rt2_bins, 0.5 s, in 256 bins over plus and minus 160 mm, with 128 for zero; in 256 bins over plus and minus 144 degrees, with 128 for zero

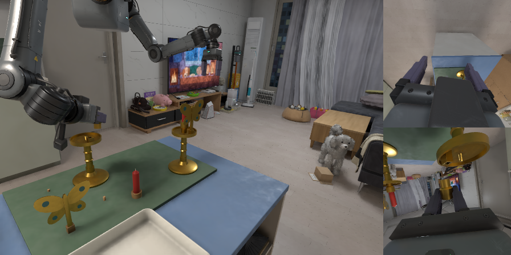R 118 -541 235, 14 90 -42, -99 15 0, 29. L 536 -19 332, -2 -17 -98, 61 -78 12, 94. Base. Camera 378 -1208 456, 6 94 -34, 100 -4 5

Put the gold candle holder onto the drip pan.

0 115 126 125 131 128 128 255 128 128 128 128 128 128 0 128 128 128
